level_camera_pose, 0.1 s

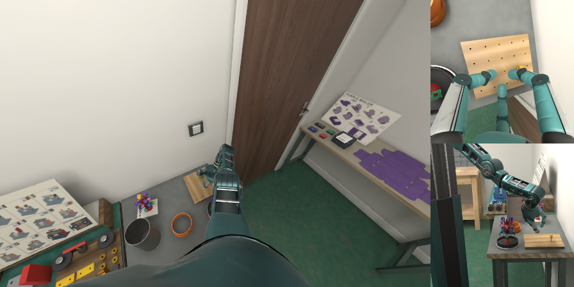R -59 779 437, -45 89 11, 18 -3 98, 26, tips 0 -21 152, 19 11 152, -18 10 152. Base. Head 20 47. Camera 880, 0 73 68, 100 0 0
R485695359455589511518497598026t500500500i500500500m500500500 B500500500 E500500

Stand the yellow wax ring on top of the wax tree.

R484696362463592515547504588026m500500501 E501501
